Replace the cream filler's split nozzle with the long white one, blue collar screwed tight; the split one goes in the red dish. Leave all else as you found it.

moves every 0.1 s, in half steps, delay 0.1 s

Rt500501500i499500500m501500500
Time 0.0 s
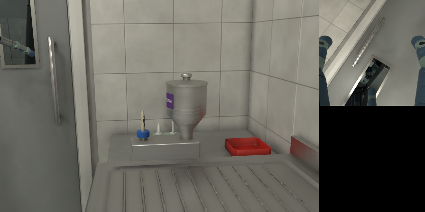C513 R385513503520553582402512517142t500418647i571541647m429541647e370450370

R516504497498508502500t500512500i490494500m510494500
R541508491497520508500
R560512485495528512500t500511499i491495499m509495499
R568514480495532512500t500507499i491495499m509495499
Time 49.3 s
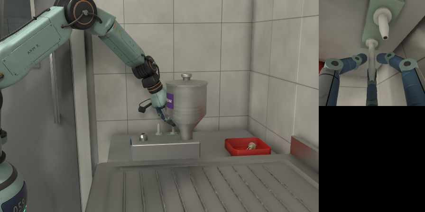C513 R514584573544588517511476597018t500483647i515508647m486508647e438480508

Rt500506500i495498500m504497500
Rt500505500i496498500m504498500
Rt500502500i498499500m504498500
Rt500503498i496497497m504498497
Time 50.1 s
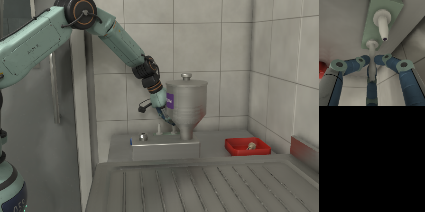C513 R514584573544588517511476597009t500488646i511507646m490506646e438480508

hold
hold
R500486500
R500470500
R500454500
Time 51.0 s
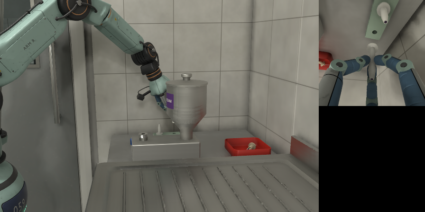C513 R511569567541590516509479597008t500488646i511507646m490506645e433471501

R453480418493494511500
R451486413493494513500
R452486409493494513500
R450488409495496514500
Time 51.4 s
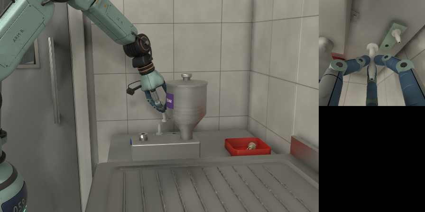C513 R501565548533594513506484599008t500488646i511507646m490506645e427460489

R449488411495496512500
R451488413495496510500
R453488418497498510500
R460492430499500508500i491493495m508496496
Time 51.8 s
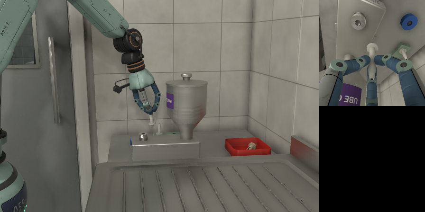C513 R490562530526596512504487599008t500488646i511507646m490506645e419452477

R470494447499500506500
R484496473498500504500
hold
hold
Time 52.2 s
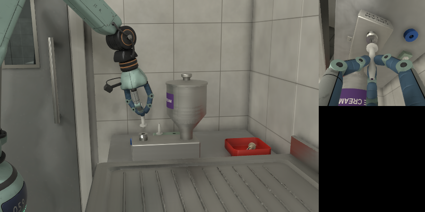C513 R486561522523597511505487599008t500488646i511506646m490506645e415449473

hold
R502510500497500506500
R502518500495500512500
R504520502495500510500
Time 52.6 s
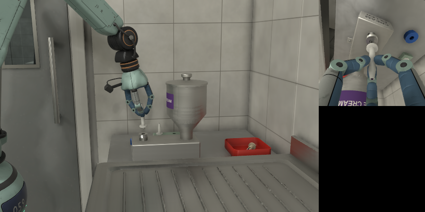C513 R486563522519598509505489599008t500488646i511506646m490506645e418451475

R502518502495500506500
R500516500
R500512500
R500512498
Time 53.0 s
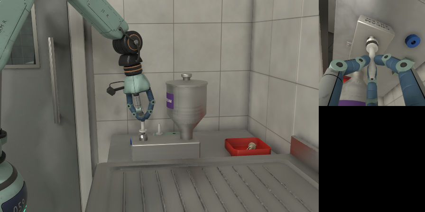C513 R486567523517598507505492599008t500488646i511506646m490506645e420452477

R500512500
R500508500
hold
hold
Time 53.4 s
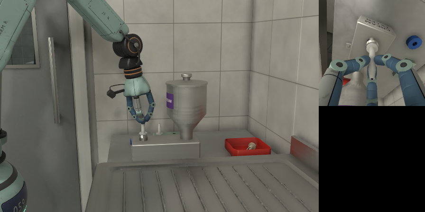C513 R486568522517598507505492599008t500488646i511506646m490506645e421453477

Rt500506497i493494496m505497497
R500500500500498500500t500502499i498498499m502499499
Rt500499500i501501500m499501500
Rt500497500i503502500m497502500
Rt500495500i504502500m496503500
Rt500482500i515509500m484509500
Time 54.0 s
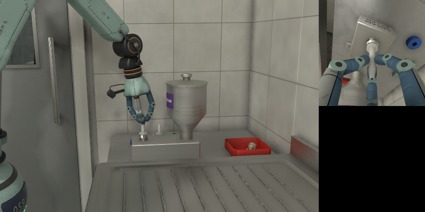C513 R486568522517598508505492600012t500486646i513508646m488507645e421453477

Rt500480500i517510500m482510501
Rt500484500
hold
hold
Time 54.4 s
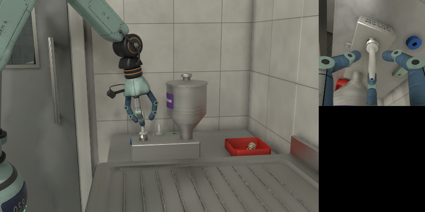C513 R486568522517598508505492600052t500466646i529517646m471517646e421453477

R500498500
R500496500
R500494500
hold
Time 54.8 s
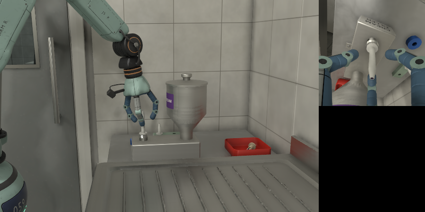C513 R486568522517598508505492600054t500465646i530518646m470517646e421452477

R500496500
R498494500
R498494500
R498490500
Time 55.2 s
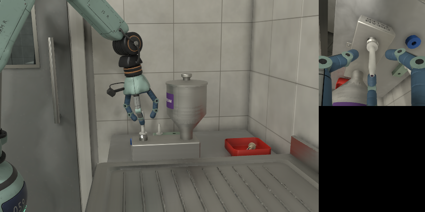C513 R486566522517598508505492600054t500465646i530518646m470517646e420452476

R498472498
R492456499
R481462510498496504500
R474484526495492508500
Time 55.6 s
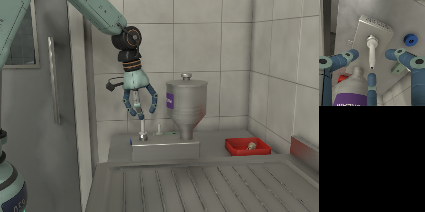C513 R485560522516598508504492600054t500465646i530518646m470517646e416450474

R470522546493486511500
R470554564493484513500
R483566577495484512500
R495562582497486508500
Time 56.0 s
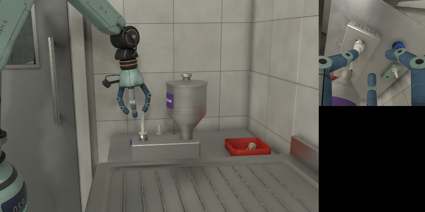C513 R478568536507600503493497600054t500465646i530518646m470517646e422455484

R501560584497486508500
R501560582497486506500
R498556570497486506500
R493544554497490506500
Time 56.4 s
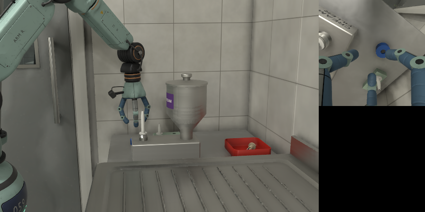C513 R478581553501600501483500599054t500465646i530518646m470517646e430467499

R495526530498494504500
hold
hold
hold
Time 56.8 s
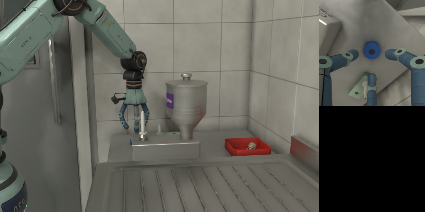C513 R477584556500600499480501598054t500465646i530518646m470517646e432470503

hold
hold
R500522500500510500500
R500544502500518500500
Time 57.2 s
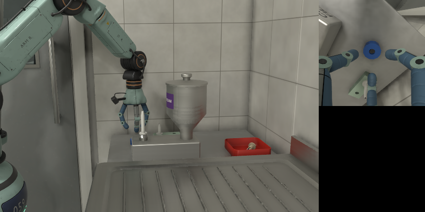C513 R477586556500600500483500599054t500465646i530518646m470517646e432471503

R500552502502516500500
R500546500502508498500t500505500i496497500m505497500
R500538500t500511500i491494500m510494500
R500530500
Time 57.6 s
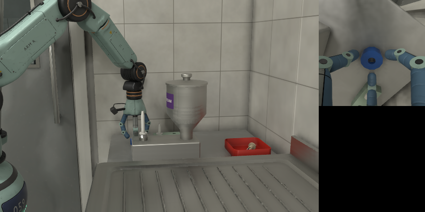C513 R477596557500600500490500600046t500470646i527516646m474515647e435476506

R500518500t500502499i497498499m503498499
Rt500506498i491495497m509495496
Rt500512495i484491493m516491492
Rt500515494i481490491m519490491
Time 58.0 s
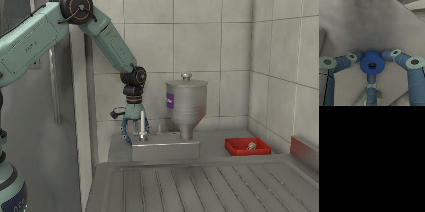C513 R477598557500600500490500600038t500474646i524513646m477513646e436477507

R500494500i482490492
R500464500t500513495
R500432500500498500500
R500422498500488500500
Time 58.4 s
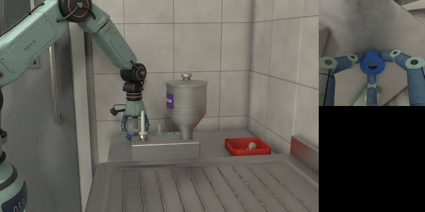C513 R477588557500600501489499599037t500474646i524513646m477513646e434473504

R500432496500476502500
R503450494500468502500
R501466488500464502500
R498464478500464500500
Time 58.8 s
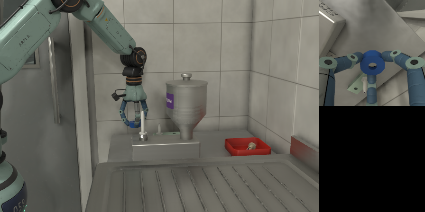C513 R477579555499600501468499595037t500474646i524513646m477513646e431468500

R495450467500464500500
R492434455500464498500
R493426445502466498500
R498430436502466498500
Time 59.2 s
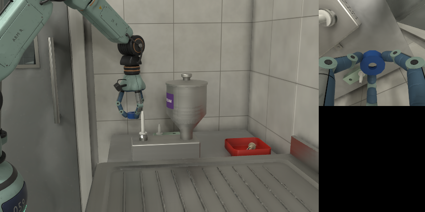C513 R476566546500600502444499583037t500474646i524513646m477513646e424459490

R508440430500464498500
R526458428498464500500
R539472425496466502500
R542484431496470502500
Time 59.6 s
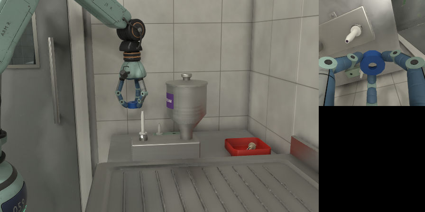C513 R482555528500600502423499563037t500474646i524513646m477513646e421453480

R535490445496476500500
R521496468498486500500i481491492m518491492
hold
hold
